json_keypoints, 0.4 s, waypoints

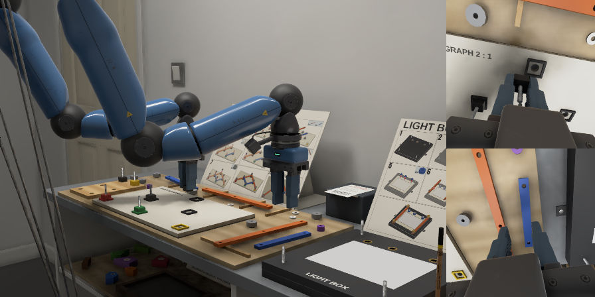R 451 -440 933, 0 0 -100, 0 -100 0, 32. L 478 -42 899, -1 1 -100, -1 -100 -1, 21. Base. Camera -429 -1256 1248, 64 75 -16, 76 -65 -1
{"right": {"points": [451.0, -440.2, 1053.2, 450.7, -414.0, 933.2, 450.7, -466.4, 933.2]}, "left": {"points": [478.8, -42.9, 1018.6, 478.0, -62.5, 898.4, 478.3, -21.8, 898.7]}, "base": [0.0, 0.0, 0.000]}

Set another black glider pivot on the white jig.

{"right": {"points": [450.9, -440.0, 1053.3, 450.6, -413.6, 933.4, 450.5, -466.4, 933.3]}, "left": {"points": [492.1, -63.3, 1008.6, 491.9, -73.2, 888.6, 492.0, -53.2, 888.6]}, "base": [0.1, 0.0, 0.000]}
